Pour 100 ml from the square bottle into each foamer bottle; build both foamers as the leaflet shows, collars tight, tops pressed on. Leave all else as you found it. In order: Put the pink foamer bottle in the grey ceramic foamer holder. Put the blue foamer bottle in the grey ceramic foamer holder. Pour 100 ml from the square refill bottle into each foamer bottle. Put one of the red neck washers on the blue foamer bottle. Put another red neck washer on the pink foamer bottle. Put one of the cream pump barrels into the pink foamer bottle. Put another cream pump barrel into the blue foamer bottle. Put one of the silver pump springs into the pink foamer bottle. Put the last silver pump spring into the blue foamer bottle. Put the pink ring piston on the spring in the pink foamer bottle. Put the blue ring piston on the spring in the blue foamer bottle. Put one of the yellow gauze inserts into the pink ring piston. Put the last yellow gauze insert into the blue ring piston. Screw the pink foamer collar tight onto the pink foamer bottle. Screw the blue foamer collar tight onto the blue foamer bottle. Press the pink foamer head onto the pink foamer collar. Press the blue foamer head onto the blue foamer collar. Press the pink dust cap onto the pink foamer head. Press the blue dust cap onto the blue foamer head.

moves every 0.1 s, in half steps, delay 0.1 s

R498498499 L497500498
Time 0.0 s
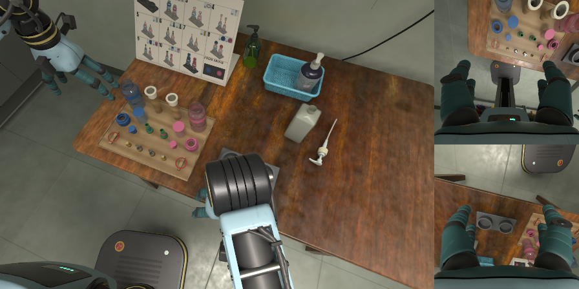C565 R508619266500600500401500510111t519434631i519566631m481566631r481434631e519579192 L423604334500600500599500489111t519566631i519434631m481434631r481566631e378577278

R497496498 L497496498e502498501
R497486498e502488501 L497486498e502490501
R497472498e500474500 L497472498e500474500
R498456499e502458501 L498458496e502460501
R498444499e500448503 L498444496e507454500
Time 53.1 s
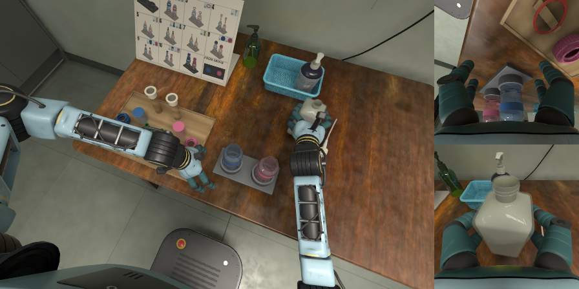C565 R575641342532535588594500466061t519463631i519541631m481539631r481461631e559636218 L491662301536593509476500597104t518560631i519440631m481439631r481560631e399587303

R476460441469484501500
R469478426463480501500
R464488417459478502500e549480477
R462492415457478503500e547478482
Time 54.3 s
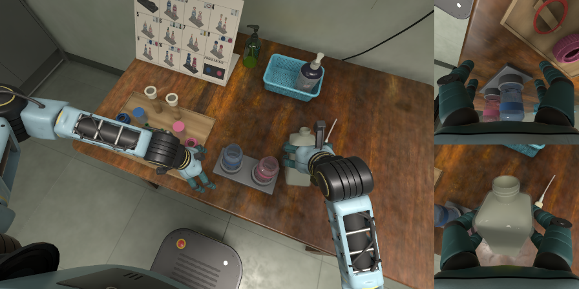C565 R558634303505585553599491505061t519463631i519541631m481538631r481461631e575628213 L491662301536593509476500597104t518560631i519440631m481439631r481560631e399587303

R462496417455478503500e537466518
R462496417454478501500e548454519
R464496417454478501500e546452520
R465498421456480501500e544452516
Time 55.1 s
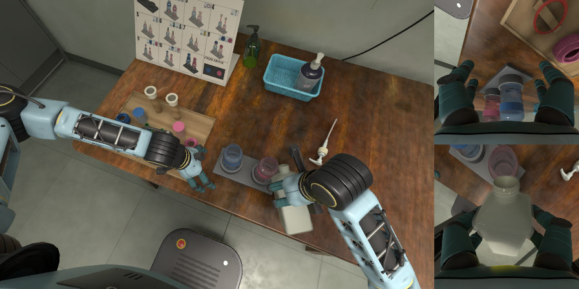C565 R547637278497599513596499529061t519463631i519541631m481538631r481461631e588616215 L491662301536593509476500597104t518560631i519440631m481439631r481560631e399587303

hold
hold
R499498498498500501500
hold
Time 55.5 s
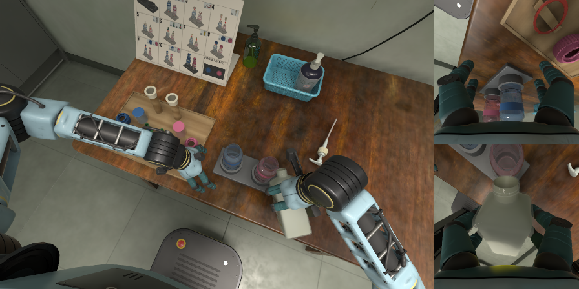C565 R547638278497599511596499529061t519463631i519541631m481538631r481461631e588616214 L491662301536593509476500597104t518560631i519440631m481439631r481560631e399587303

hold
hold
R496500507487500498500e497490532
R493500517475500493500e498474563
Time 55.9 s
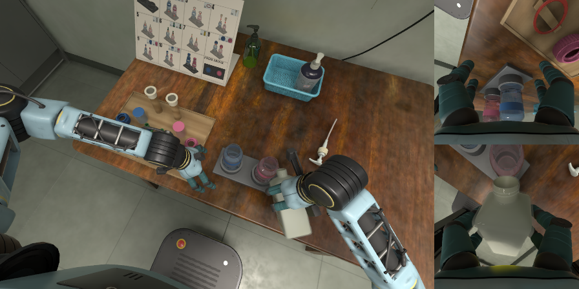C565 R547638278497599511596500529061t519463631i519541631m481538631r481461631e588615215 L491662301536593509476500597104t518560631i519440631m481439631r481560631e399587303

R489502524465500490500e503454585
R489502526465500488500e503440587
R491502526465500488500e502434581
R492498523465500490500e494432577
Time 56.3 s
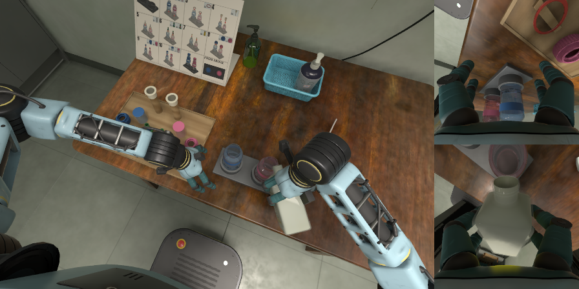C565 R545639281503600492596500529061t519463631i519541631m481539631r481461631e588607230 L491662301536593509476500597104t518560631i519440631m481439631r481560631e399587303

R495492516465500490500e492430571
R497484509468500491500e491430561
R499484504474500491500e491442547
R499484502482500495500e493456531
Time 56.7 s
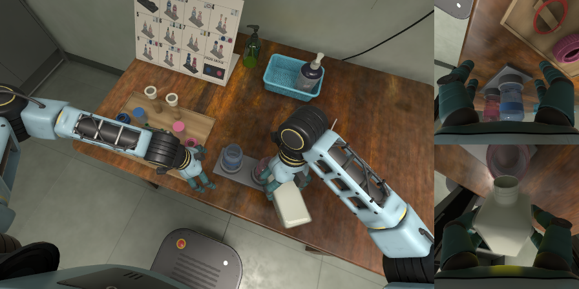C565 R545638284509596472596500529061t519463631i519541631m481538631r481461631e586595240 L491662301536593509476500597104t518560631i519440631m481439631r481560631e399587303

Re497470518
R498494501496500499500
Re502482506
R499496498498500499500
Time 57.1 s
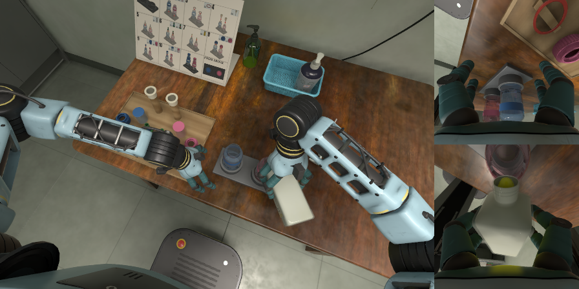C565 R545637284510593466596500529061t519463631i519541631m481539631r481461631e586591243 L491662301536593509476500597104t518560631i519440631m481439631r481560631e399587303

Re502480506
R499496498
Re503480503
R499496498
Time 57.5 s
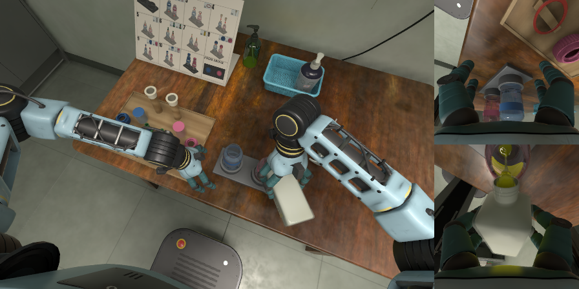C565 R545637284511593465596500529061t519463631i519541631m481539631r481461631e586589243 L491662301536593509476500597104t518560631i519440631m481439631r481560631e399587303

R499496498498500499500e500480506
Re498482507
hold
R499496498e499486504
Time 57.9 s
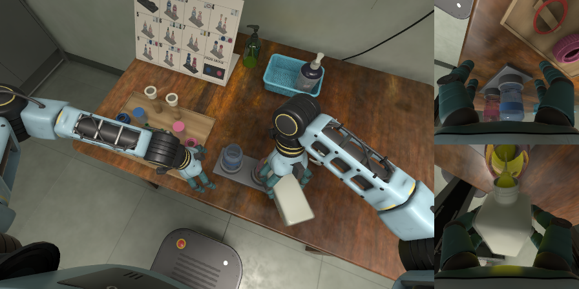C565 R545637284511593464596500529061t519463631i519541631m481539631r481461631e586586244 L491662301536593509476500597104t518560631i519440631m481439631r481560631e399587303

Re501480504
R499494498498500501500
Re498480507
hold
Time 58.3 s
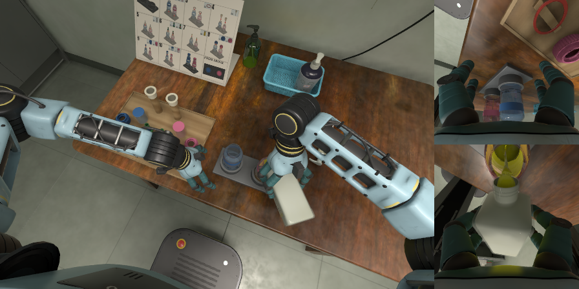C565 R545636284511592463596500529061t519463631i519541631m481539631r481461631e587583245 L491662301536593509476500597104t518560631i519440631m481439631r481560631e399587303

Re499482504
R500496500498500499500
Re496480507
hold
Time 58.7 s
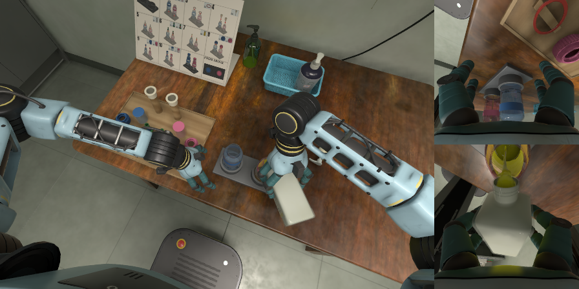C565 R545636284511592463596500529061t519463631i519541631m481539631r481461631e586580245 L491662301536593509476500597104t518560631i519440631m481439631r481560631e399588303

Re497478505
hold
R498496499e494482508
R498498499498500499500e495486506
